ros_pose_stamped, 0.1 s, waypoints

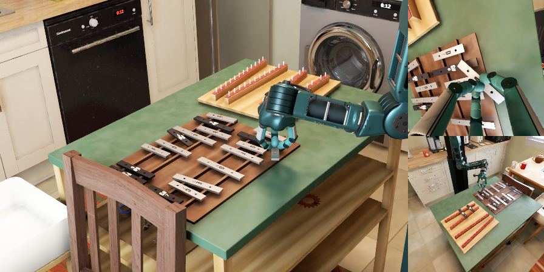R 341 185 61, 32 -16 -93, -84 40 -36, 11, tips 0 10 142, 14 8 152, -13 8 152. Base. Camera -758 879 802, 80 -36 -48, -43 -90 -5
pose: {position: {x: 0.3411, y: 0.1849, z: 0.0615}, orientation: {x: -0.525, y: 0.831, z: -0.158, w: 0.095}}
gripper: {position: 0.0113}
thumb: {thumb_x: 0.0000, thumb_y: 0.0099, thumb_z: 0.1424}
index: {index_x: 0.0144, index_y: 0.0083, index_z: 0.1520}
middle: {middle_x: -0.0134, middle_y: 0.0077, middle_z: 0.1521}
base: {forward: 0.0000, left: 0.0000, turn_left: 0.000}

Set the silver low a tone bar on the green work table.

pose: {position: {x: 0.3410, y: 0.1269, z: 0.0613}, orientation: {x: -0.388, y: 0.902, z: -0.178, w: 0.062}}
gripper: {position: 0.0000}
thumb: {thumb_x: 0.0000, thumb_y: 0.0098, thumb_z: 0.1424}
index: {index_x: -0.0096, index_y: -0.0057, index_z: 0.1359}
middle: {middle_x: 0.0105, middle_y: -0.0062, middle_z: 0.1352}
base: {forward: 0.0001, left: 0.0000, turn_left: 0.000}
